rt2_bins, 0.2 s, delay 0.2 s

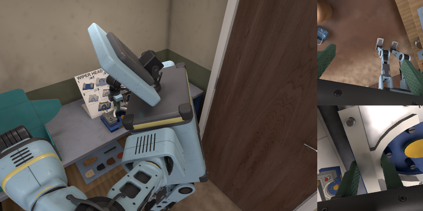R 329 -337 934, 2 1 -100, -65 76 0, 35. L 384 340 1185, 0 0 -100, 0 -100 0, 110. Base. Camera 31 620 1770, 1 -77 -64, -100 -4 3

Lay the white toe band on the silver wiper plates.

0 128 128 127 128 128 128 150 128 128 128 128 128 128 0 128 128 128
